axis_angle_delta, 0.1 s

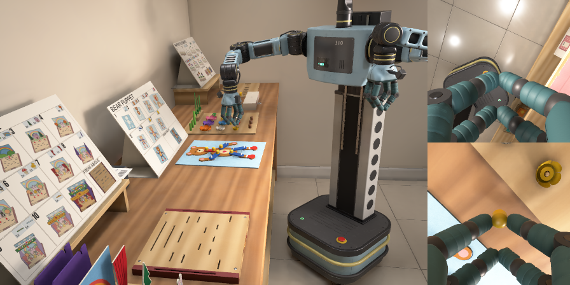R 488 -226 855, -1 3 -100, -100 -4 1, 11, tips 19 -13 131, 19 14 131, -19 6 130, -19 -7 130. L 340 354 1005, 0 0 -100, 91 -41 0, 0, tips 19 7 130, 19 -7 130, -19 -8 131, -19 5 130. Base. Camera 1392 944 1343, -52 -77 -37, -81 58 -7

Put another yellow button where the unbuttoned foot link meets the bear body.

right position: 5.4 7.0 -0.5; rotation: 0.02 -0.04 1.00 9.5; gripper: 0.0; thumb: 0.0 0.4 -0.2; index: 0.0 -0.7 -0.2; middle: 0.0 -0.5 -0.2; ring: 0.0 0.3 -0.1
left position: 0.0 0.0 0.0; thumb: 0.0 -0.2 -0.1; index: 0.0 0.3 -0.1; middle: 0.0 0.3 -0.1; ring: 0.0 -0.4 -0.2
base: 0.0 0.0 0.0
